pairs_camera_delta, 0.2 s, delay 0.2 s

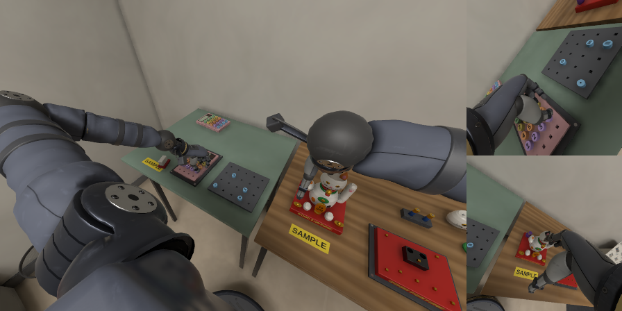R 195 60 415, 0 72 69, 67 -51 53, 96, tips 15 -12 123, 21 106 124, 4 106 125, -13 107 122, -28 104 102. L -137 54 735, 1 71 70, -83 40 -39, 13, tips 15 -27 125, 15 -67 126, 6 -43 72, -10 -40 62, -22 -39 59. Base. Camera 600, 0 -72 -69

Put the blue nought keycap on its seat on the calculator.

R: position x=+0 y=+0 z=+0 | L: position x=+30 y=+3 z=-4 rotation rx=-0.1 ry=-8.4 rz=-8.5 grip=+1 thumb thumb_x=+0 thumb_y=+0 thumb_z=+0 index index_x=+0 index_y=+0 index_z=+0 middle middle_x=+0 middle_y=+0 middle_z=+1 ring ring_x=+0 ring_y=+0 ring_z=+3 little little_x=+0 little_y=+0 little_z=+1 | base forward=+0 left=+0 turn_left=+0.0
